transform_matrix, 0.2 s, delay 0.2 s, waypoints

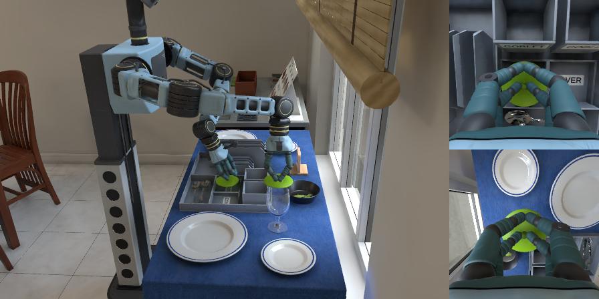R 559 -331 975, 0 -24 -97, -100 0 0, 0, tips 19 -4 131, 19 9 131, -19 11 131, -19 -11 131. L 377 -60 832, 43 2 -90, 0 -100 -2, 0, tips 19 6 130, 19 -7 131, -19 -11 132, -19 11 131. Base. Camera 523 -1453 1591, -11 90 -42, 99 10 -4
right matrix: -0.003 -1.000 -0.001 0.559 -0.971 0.003 -0.238 -0.331 0.238 0.001 -0.971 0.975; gripper: 0.000; thumb: 0.019 -0.004 0.131; index: 0.019 0.009 0.131; middle: -0.019 0.011 0.131; ring: -0.019 -0.011 0.131
left matrix: 0.904 0.001 0.429 0.377 -0.006 -1.000 0.017 -0.060 0.428 -0.018 -0.903 0.832; gripper: 0.000; thumb: 0.019 0.006 0.130; index: 0.019 -0.007 0.131; middle: -0.019 -0.011 0.132; ring: -0.019 0.011 0.131
base: 0.000 0.000 0.000

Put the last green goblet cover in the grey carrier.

right matrix: 0.000 -1.000 0.003 0.559 -0.970 -0.001 -0.245 -0.330 0.245 -0.003 -0.970 0.975; thumb: 0.019 -0.003 0.130; index: 0.019 0.005 0.129; middle: -0.019 0.004 0.129; ring: -0.019 -0.004 0.129
left matrix: 0.904 0.001 0.428 0.377 -0.007 -1.000 0.017 -0.060 0.428 -0.018 -0.903 0.820; thumb: 0.019 0.005 0.131; index: 0.019 -0.004 0.129; middle: -0.019 -0.005 0.129; ring: -0.019 0.004 0.129
